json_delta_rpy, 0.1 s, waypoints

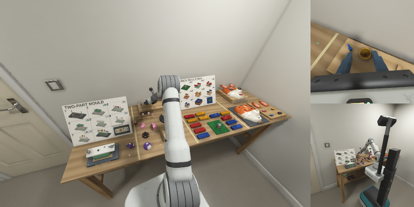R 791 -107 78, 67 32 -67, 42 -91 -1, 48. Base. Camera 4 118 715, 72 -29 -63, -37 -93 0

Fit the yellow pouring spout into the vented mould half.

{"arm": {"position": {"x": 9.2, "y": -0.9, "z": -3.2}, "rotation": {"roll": 0.0, "pitch": -0.7, "yaw": -0.8}}}
